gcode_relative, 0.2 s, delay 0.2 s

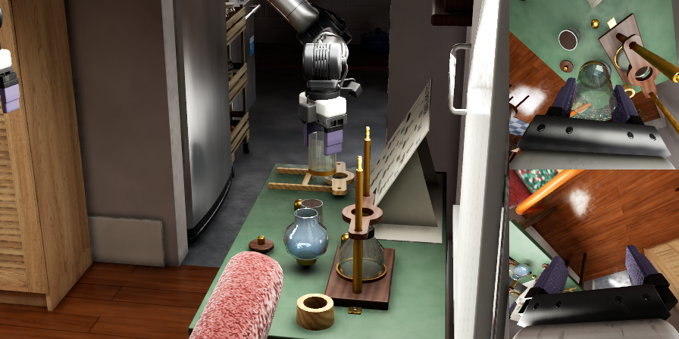R 537 12 379, 0 0 -100, 0 -100 0, 94. L 202 578 258, 0 0 -100, 51 86 0, 57. Base. Camera 1733 1199 845, -83 -42 -36, -44 90 -3

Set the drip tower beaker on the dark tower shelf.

T2 G91 G1 X20.1 Y37.5 Z-0.5 A0.0 B0.0 C0.0 S45.1
